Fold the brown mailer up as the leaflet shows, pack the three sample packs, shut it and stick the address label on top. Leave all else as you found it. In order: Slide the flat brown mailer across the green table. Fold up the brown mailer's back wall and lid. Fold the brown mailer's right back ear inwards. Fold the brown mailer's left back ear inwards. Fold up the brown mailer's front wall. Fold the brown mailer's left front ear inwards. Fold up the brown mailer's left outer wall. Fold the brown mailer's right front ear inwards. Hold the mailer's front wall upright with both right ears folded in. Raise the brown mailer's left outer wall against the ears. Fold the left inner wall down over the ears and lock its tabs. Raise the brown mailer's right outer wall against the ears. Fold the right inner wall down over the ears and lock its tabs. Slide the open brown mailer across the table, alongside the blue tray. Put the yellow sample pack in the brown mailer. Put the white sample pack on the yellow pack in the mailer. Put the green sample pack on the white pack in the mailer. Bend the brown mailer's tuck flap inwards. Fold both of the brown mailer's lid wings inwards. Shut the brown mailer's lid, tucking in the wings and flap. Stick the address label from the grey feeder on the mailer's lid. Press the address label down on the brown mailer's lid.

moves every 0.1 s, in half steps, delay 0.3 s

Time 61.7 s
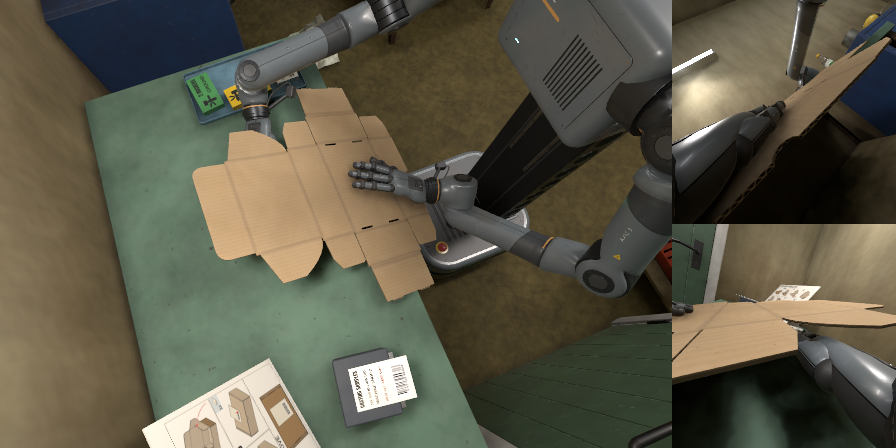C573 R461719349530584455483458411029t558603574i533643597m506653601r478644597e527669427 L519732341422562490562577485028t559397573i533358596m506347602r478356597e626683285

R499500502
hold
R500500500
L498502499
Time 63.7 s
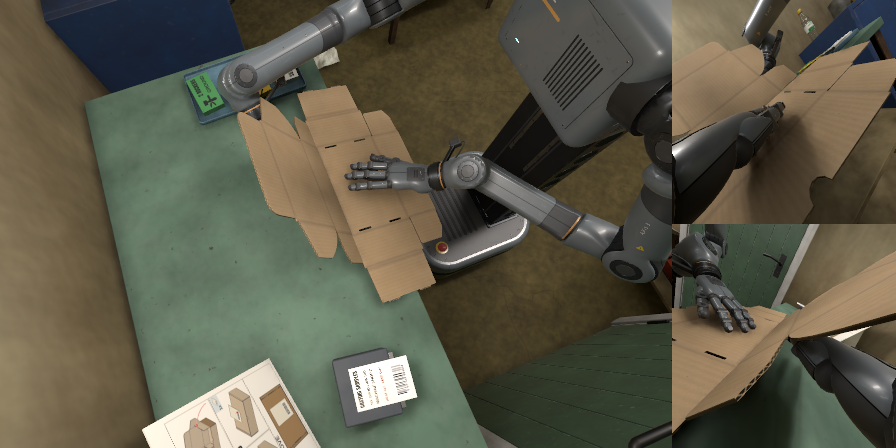C573 R471710353527595486538476411026t552605574i533643597m506653601r478644597e520662425 L527728344462593500592538494031t558397574i533356595m506343596r478352592e640683292

R562504529523498492500t510497500 L499514497t499500500i500502502r501507508
R558502527527498491500t509497500 L501510496i500503503m500507508r501507508
R538502517517498494500t507497500
Ri500500499 Lm500506507
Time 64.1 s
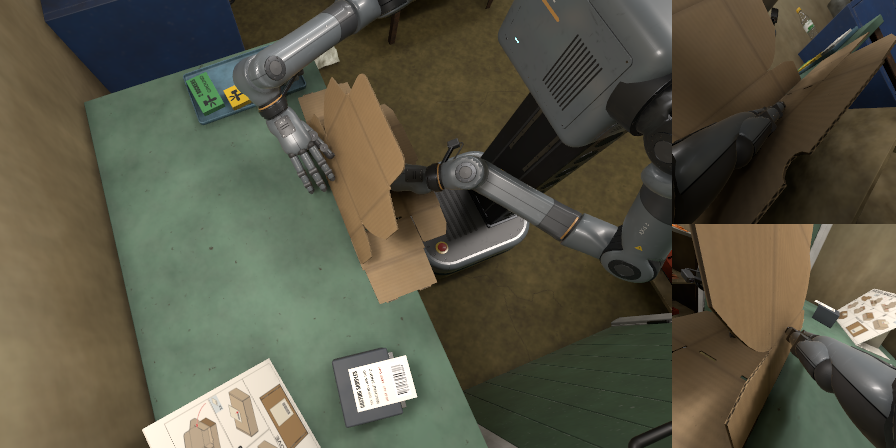C573 R484708359529596500541488410028t556604574i533643597m506653601r478644597e525665435 L527729344463593501593537494030t559397574i533356596m506346600r478356596e640683292

R502502501501498498500t497501500
Rt494502500i500499501 Lr501504504
Rt495502500 Li500500499m500505505
R497502497 Li500500499
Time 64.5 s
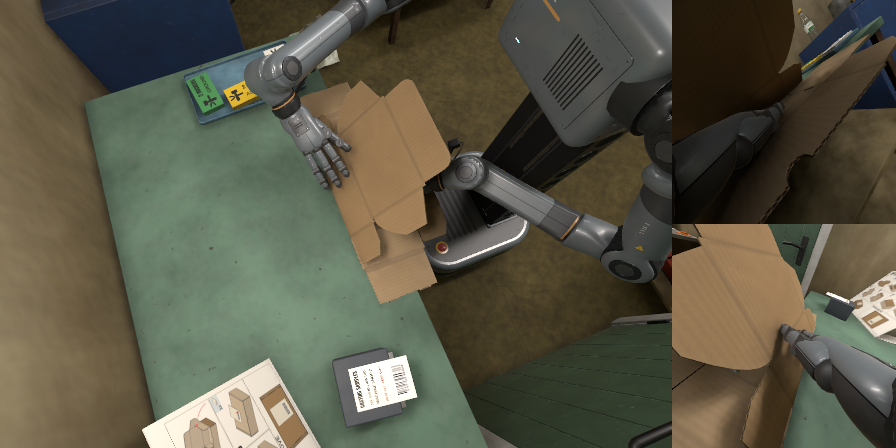C573 R491708363532594510541496409031t564601574i533644595m506653601r478644597e527666439 L527729344462593501592538494027t558397574i533358598m506348602r478357599e640683292

R480500490490500505500i500498502 Li500500499r500503503
R459498479479500509500i500498502 Li500500498
R446496474477500508500i500498502 Li500499497m500504504
R443498476481500505500i500500501 Li500498496r500503503
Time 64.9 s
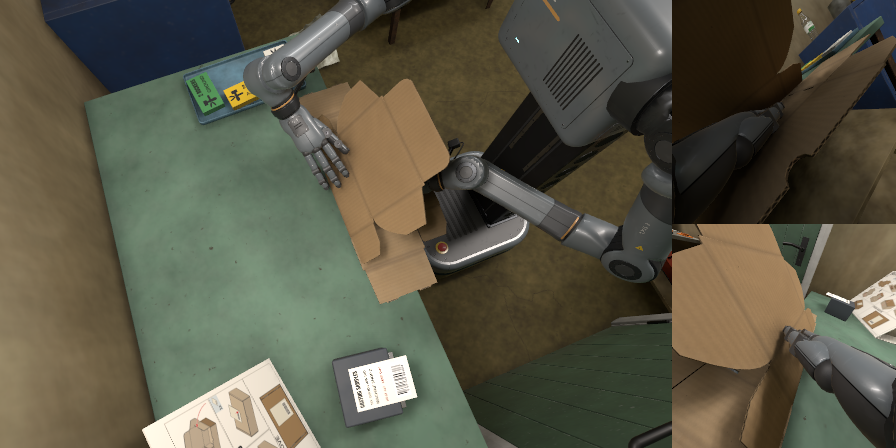C573 R490708362532594510541495409029t559603574i533644595m506653601r478644597e526666439 L527729344462593501592538494027t558397574i533358598m506348602r478357599e640683292

R450500478484502502500i500501500 Li500498495
R458502481488502504500 Li500497494r500503503
R465506484490502503500 Li500497493
R469508486491504501500i500501498 Li500500501
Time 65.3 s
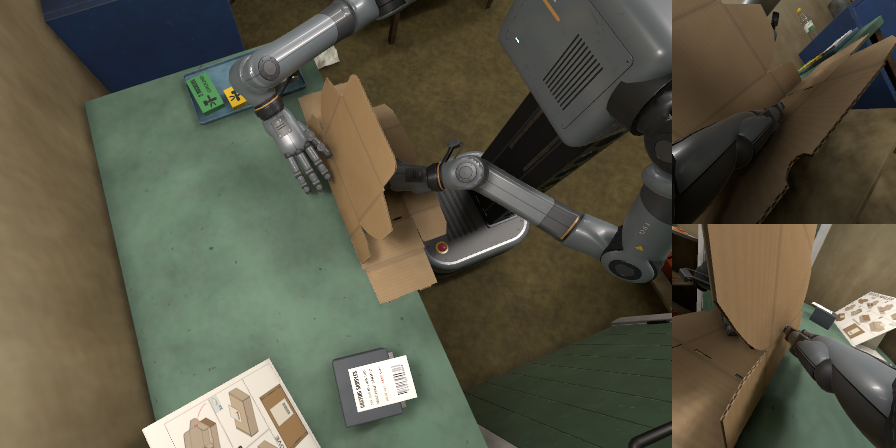C573 R479708357528596495541483410028t558603574i533643597m506653601r478644597e524664433 L527729344463593501593537494028t558397574i533357597m506347601r478356598e640683292

R475510486494506500500 Li500500502
R479512488496506500500
R483514489496506500500i500501498 Li500503504m500506506
R485512490494506498500i500501498
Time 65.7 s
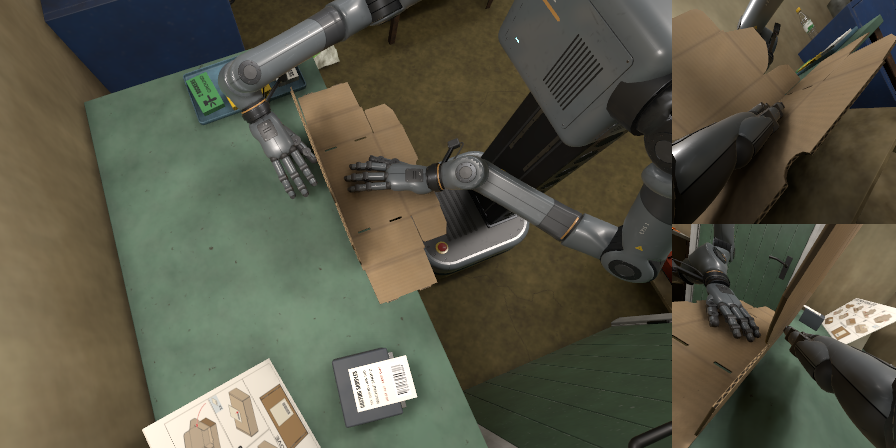C573 R472709353528595487539476411028t558603574i533643597m506653601r478644597e520662427 L527729344463593501593537494030t558397574i534354592m506347600r478356597e640683292

R485512490496508499500i500502497 Li500502502m500506507
R486512492497510497500 Lm500506507
R486510492497510497500i500503497 Li500501501
R485510494497510497500
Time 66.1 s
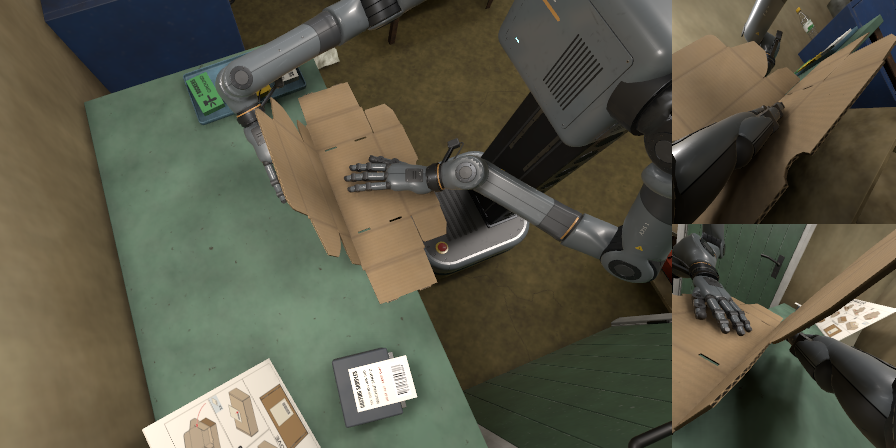C573 R469711351528594482535473410027t558603574i533641599m506653601r478644597e519661423 L527729344463593501593537494029t558397574i533356595m506347601r478356597e640683292

Ri500503497 Li500501502r500503505
R496504499i500502497
R499502497500502500500 Li500502502
Li500503503r500503503
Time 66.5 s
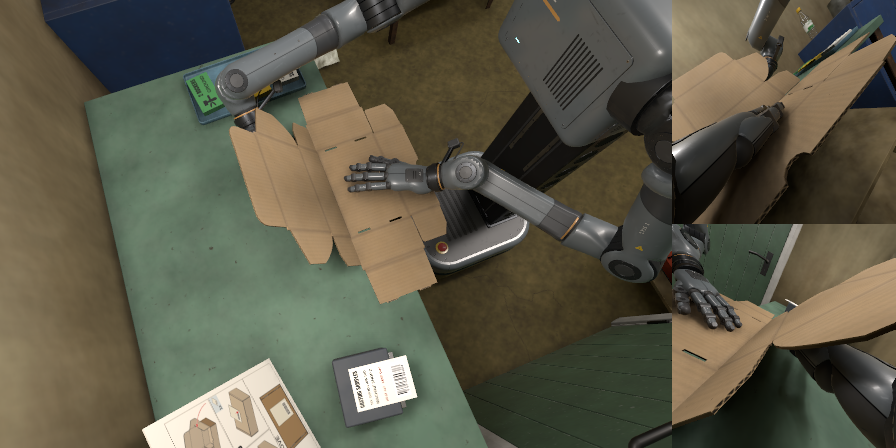C573 R466713349529593478527470409028t558603574i533643597m506653601r478644597e519660420 L527729344463593501593537494029t558397574i533357595m506347601r478356597e640683292

Ri500501498 Lm500506507r500502502
Ri500501498 Li500501501r500503503
R500500500i500501498
R499498525502500505500 Lm500505506
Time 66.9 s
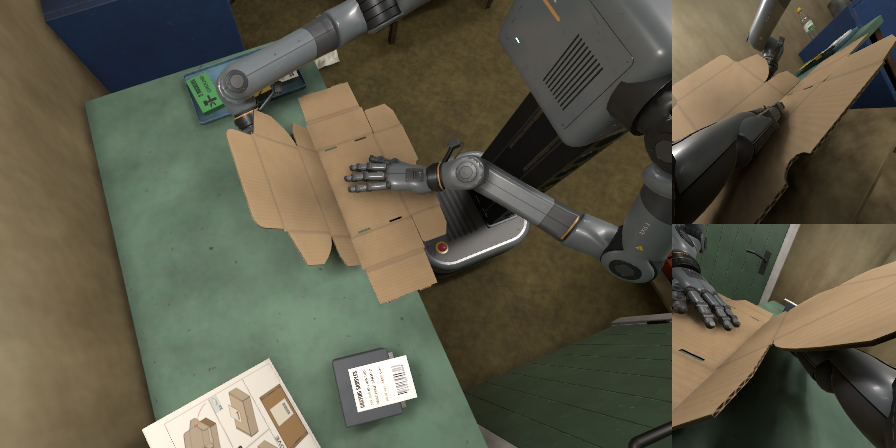C573 R466714349529593478526470408028t558603574i533642598m506653601r478644597e519660420 L527729344463593501593537494028t558397574i533357596m506347601r478356597e640683292

R495496578506502513500 Li500502502
R494494620507506520500 L501512498
R496492636508506523500 Lm500506506
R497494632508506523500 Lm500506506
R499498624507506520500e544496595
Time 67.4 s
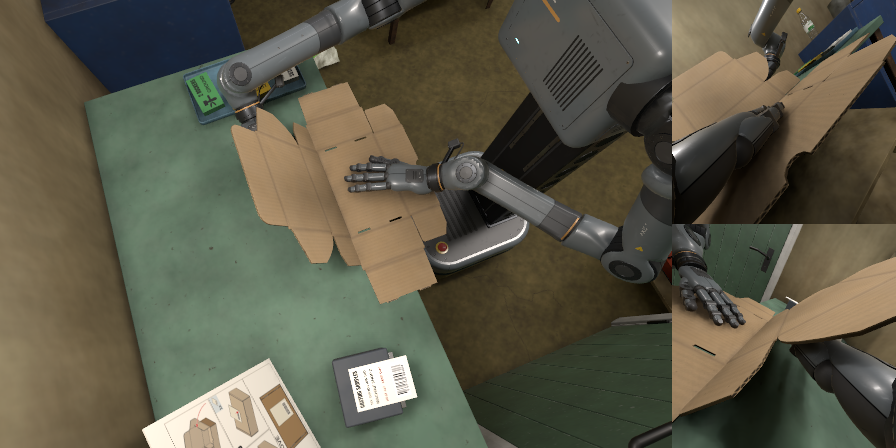C573 R465713356524595480527473408027t558603574i533640600m506653601r478644597e521662427 L527729344463593501593537494029t558397574i533357596m506346601r478356597e640683292

R501516601497510514500e546500574 Lm500506505
R506546567480518503500 Lm500506506
R521550540477520498500
R543512528493512497500 Lm500507507r500503503
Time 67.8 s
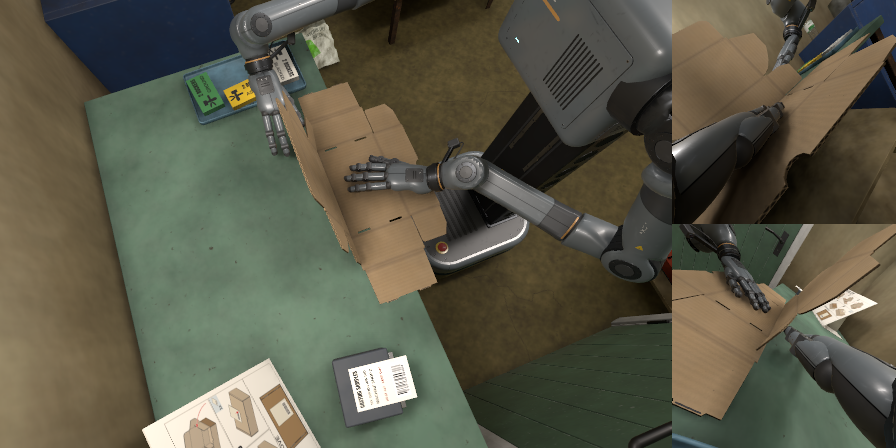C573 R464712385507599484526483405027t557604574i533640600m506653601r478644597e531664450 L527729344463593501593537494028t558397574i533357596m506347601r478356597e640683292

R560474517504504500500
R568462503508500501500
R568468486506498500500 Lm500507507r500502502
R560474472504494500500i500503495 Lm500506507
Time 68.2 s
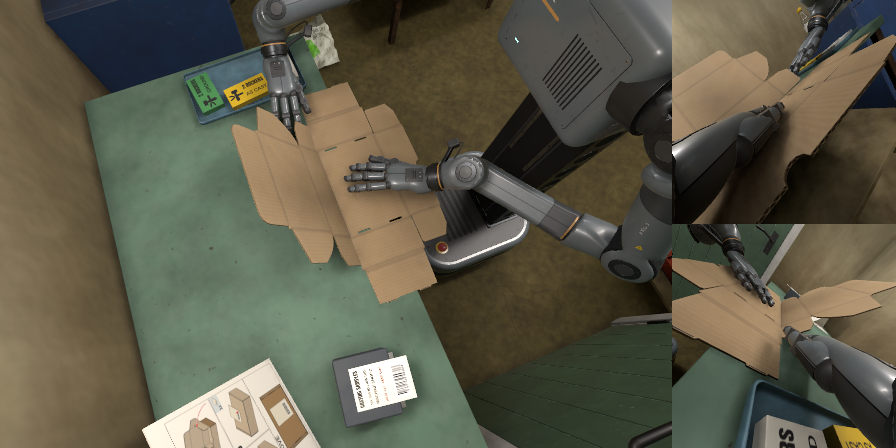C573 R468718395503596473515473405027t558603574i533640600m506653601r478644597e542668459 L527729344463593501593537494028t558397574i533357596m506347601r478356597e640683292

R543480461504490500500i501504494
R522484450508484501500 Lm500507508
R506486442513480501500i500503496 Lm500507507
R494486444520480504500i500501499
